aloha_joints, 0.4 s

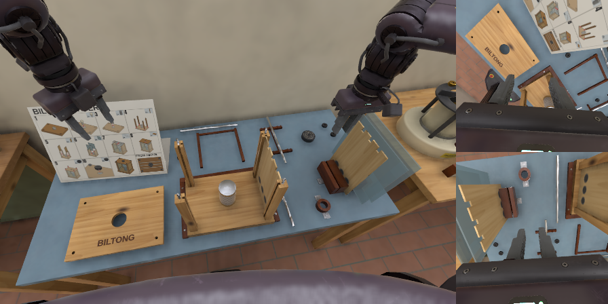R joints 129 53 -134 96 -76 22 120, 497 -349 316, 0 1 -100, -10 100 1, 22. L joints 139 44 -137 100 -75 31 -169, 496 291 373, 0 0 -100, 82 -57 0, 59. Torso joints 762. Base. Head -4 54. Camera 129 -5 743, 58 -4 -81, -7 -100 0
[2.418, 0.764, -2.396, 1.737, -1.303, 0.534, -2.949, 0.53, 2.255, 0.932, -2.347, 1.667, -1.329, 0.376, 2.101, 0.20, 0.762, 0.000, 0.000, 0.000, -0.068, 0.942]

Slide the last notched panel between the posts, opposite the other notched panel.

[2.417, 0.765, -2.396, 1.738, -1.303, 0.533, -2.948, 0.53, 2.262, 0.950, -2.473, 1.395, -1.329, 0.438, 1.790, 0.20, 0.762, 0.000, 0.000, 0.000, -0.068, 0.942]
